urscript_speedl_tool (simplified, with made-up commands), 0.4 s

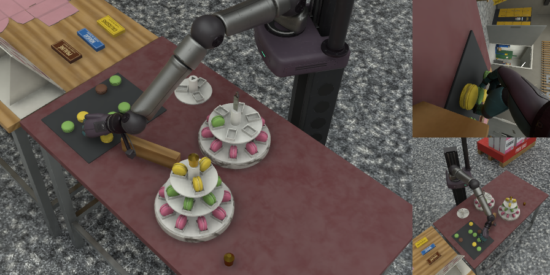R -365 1418 1277, -23 64 73, -95 0 -30, 25, tips 15 19 124, 15 74 125, 6 44 74, -10 40 66, -22 39 59. Base. Camera 1439, 0 75 66, 100 -1 0

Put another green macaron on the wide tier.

speedl(in_tool([-0.038, -0.004, -0.034, 0.00, 0.00, 0.00]), a=5)
rq_move(234)
set_thumb([0.001, 0.017, -0.003])
set_index([0.004, -0.017, -0.003])
set_middle([0.000, -0.001, -0.005])
set_ring([0.000, 0.000, -0.005])
set_little([0.002, 0.000, -0.005])
set_base([0.000, 0.000, 0.000])
